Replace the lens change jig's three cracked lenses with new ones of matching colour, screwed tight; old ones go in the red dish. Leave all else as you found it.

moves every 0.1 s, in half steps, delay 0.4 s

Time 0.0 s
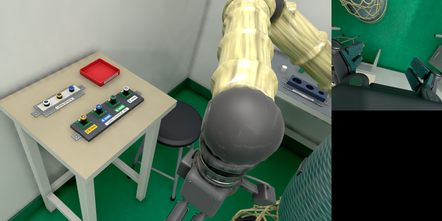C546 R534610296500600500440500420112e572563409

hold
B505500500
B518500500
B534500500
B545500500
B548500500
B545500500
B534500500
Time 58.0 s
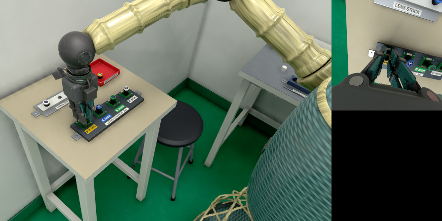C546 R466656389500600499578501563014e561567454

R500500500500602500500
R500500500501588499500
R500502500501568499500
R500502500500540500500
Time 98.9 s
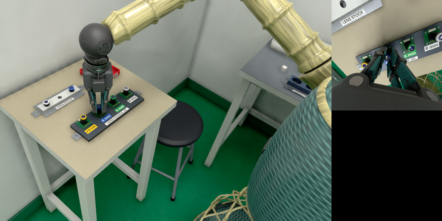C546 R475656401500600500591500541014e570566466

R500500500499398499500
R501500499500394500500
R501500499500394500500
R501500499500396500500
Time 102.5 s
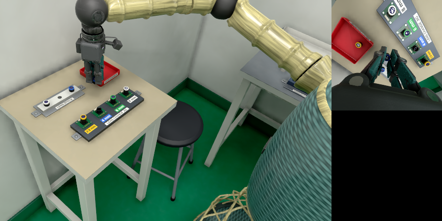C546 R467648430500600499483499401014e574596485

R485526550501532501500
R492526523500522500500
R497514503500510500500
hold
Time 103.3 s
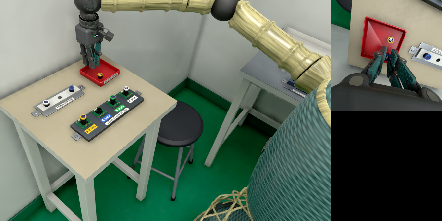C546 R460654453500600500444500417014e575599487

R500518500
R500528500
R499532499
R500526500
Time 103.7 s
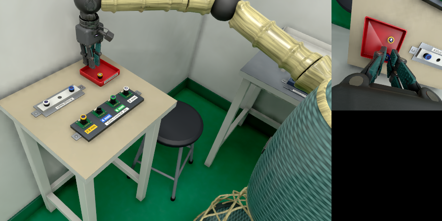C546 R460655454500600500444500417014e575599487

R501516499501500501510
R501506499
hold
hold
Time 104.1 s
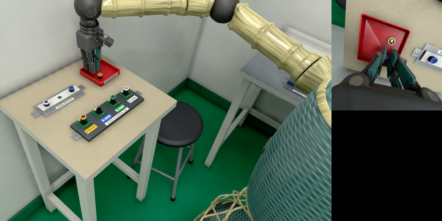C546 R460661454500600500444500417014e575602487

hold
hold
hold
hold
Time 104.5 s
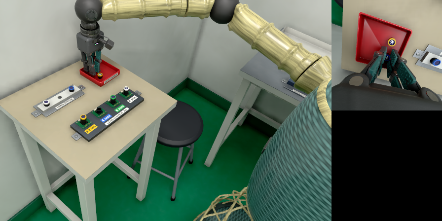C546 R460662454500600501444500417014e575602487

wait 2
R499486499
R499472496500500500508
R491468477
R483474455
R471484427e461498459
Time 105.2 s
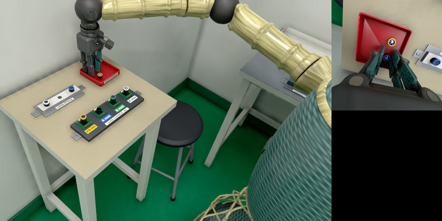C546 R460662454500600501444500417024e575602487

R464492408
R462498404
R465500413
R475502437
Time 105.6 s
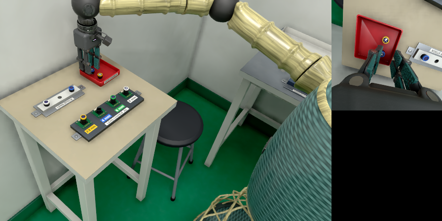C546 R457655447500600500444500417032e570599482

R485504463
R493502485
hold
hold
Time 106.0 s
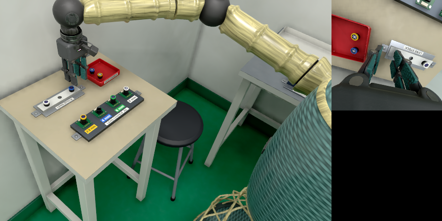C546 R449655428500600501444501417032e560599470

hold
R501512499
R501524499
R500526500499500499500
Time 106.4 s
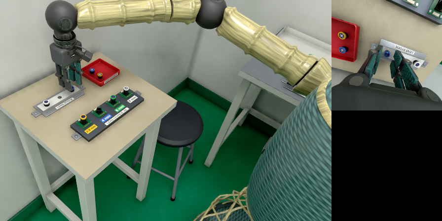C546 R448656424500600501444500417032e559600469

R500520500
R500512500
hold
hold
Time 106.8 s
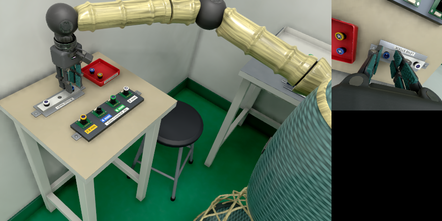C546 R448659424500600501444500417032e559602469

R500498500500500500478
hold
hold
hold
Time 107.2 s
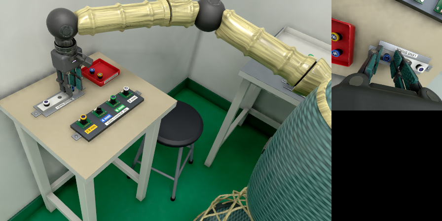C546 R448661424500600500444500417032e559603469

hold
hold
R500488500500500500495
R503472497500498500500
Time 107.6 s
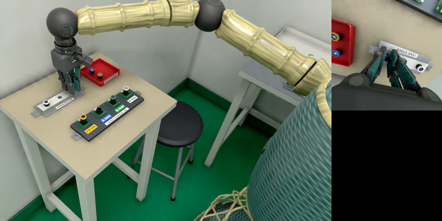C546 R448661424500600500444500417014e559602469

R511454491500486500500
R524446481500470500500
R546454461500454500500
R566470444500442500500
R578486434500436500500
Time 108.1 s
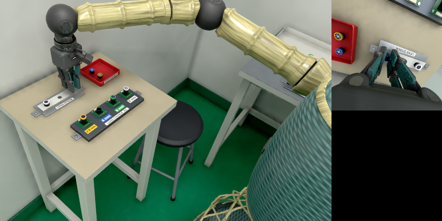C546 R449655424500600500447500415014e560600469

R583498433499436499500
R574508438500436497500
R562516448500438497500e506522514
R538524467499450499500e503526511
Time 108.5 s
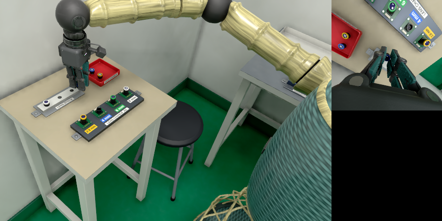C546 R462648413499600501485500401014e565595474

R517526486499466499500
R506516494499484499500
hold
hold
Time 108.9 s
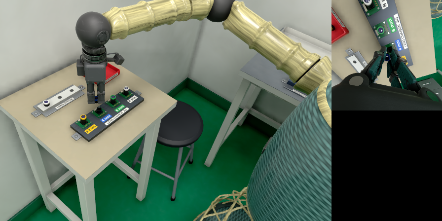C546 R475651402499600501529501404014e567598478

hold
R500506500
R500510503
R500510503
R500510500
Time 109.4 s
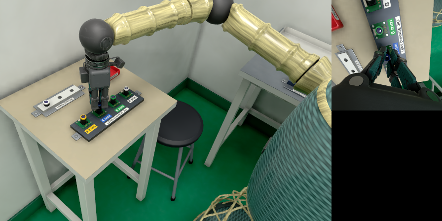C546 R475653401500600500536500407014e567599478

R501508499
R501508499
hold
hold
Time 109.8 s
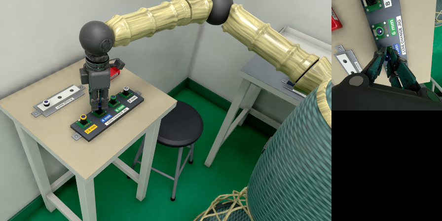C546 R475656401500600500536500407014e567600479

R500502500501528499500
R500504500501560499500
R500504500500584500500
R500504500500596500500
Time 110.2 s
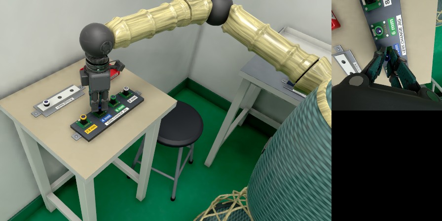C546 R475656401500600500536500407014e567601479

R500504500501602499500e499490496
R500504500501606499500
R500504500500606500500
R500504500500606500500
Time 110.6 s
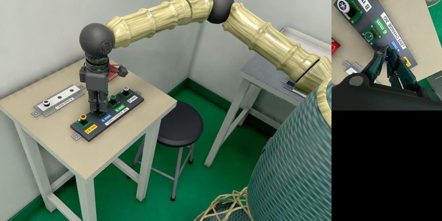C546 R475656401500600500470500405014e567597478

R500504500500606500500
R500504500500606500500
R500504500500606500500
R500504500500606500500e503486497
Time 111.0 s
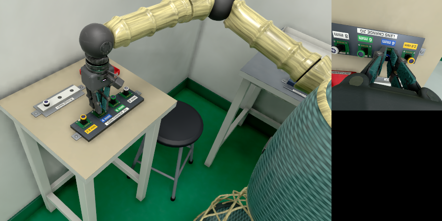C546 R475656401500600500416500446014e568594477

R500504500500604500500
R500504500500604500500
R500504500500606500500
R500504500500606500500
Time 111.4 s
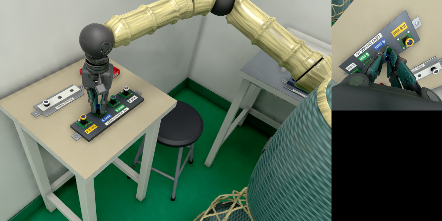C546 R475656401500600501402500521014e568589476

R500504500500606500500
R500504500500606500500
R500504500500606500500
R500504500500606500500
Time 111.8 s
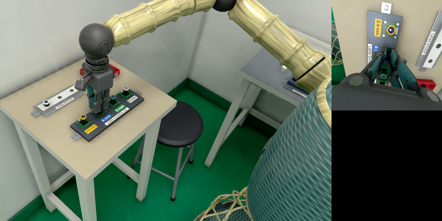C546 R475656401500600500446500584014e569584475

R500504500500604500500
R500504500500604500500e504470487
R500504500500604500500
R500504500500606500500
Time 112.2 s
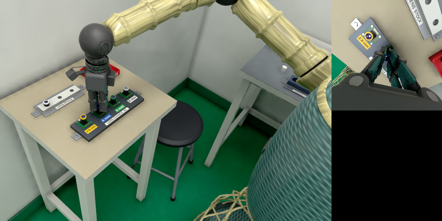C546 R475656401500600500522500598014e569577472

R500504500500606500500
R500504500500606500500e503466480
R500504500500606500500
R500504500500602500500
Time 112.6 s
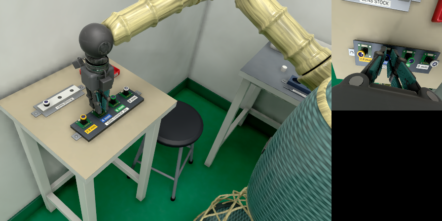C546 R475656401500600500584500554013e570570468

R500504500500590500500
R500504500501572499500
R500504500501542499500
hold
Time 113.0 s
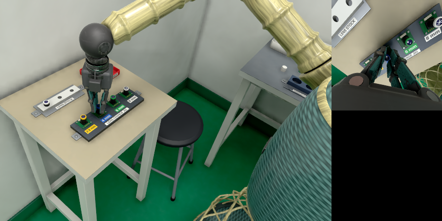C546 R475656401500600500598500479013e571562464

hold
R500500500500500500500
hold
hold
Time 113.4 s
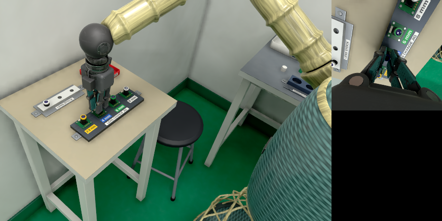C546 R475656401500600500585500447013e571557460

hold
R500502500500470500511
R500502500500440500500
R500502500500418500500
R500500500500404500500
R500498500500398500500
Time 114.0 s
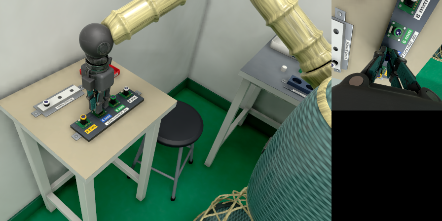C546 R475657401500600500592500460023e571558461

R500498500500396500500
R500498500501396501500
R500500500500396500500
R500500500500396500500
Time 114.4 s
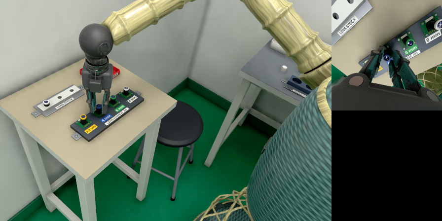C546 R475656401500600500595500531025e570566466

R500500500500396500500
R501500499500396500500
R501500499500398500500
R500500500500398500500
